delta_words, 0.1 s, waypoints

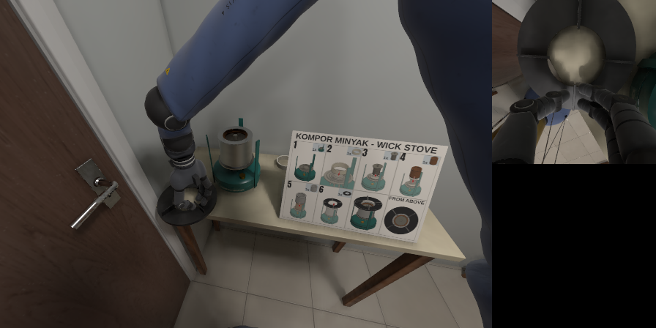R -174 490 372, 0 100 0, 66 0 75, 13, tips 0 -19 176, 15 17 178, -15 17 178. Base. Head 8 40. Camera 535, 0 65 76, 100 0 0

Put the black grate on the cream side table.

R up 40 tipaway 0 open 30t500482500i500518500m500518500 B500500500 E498500
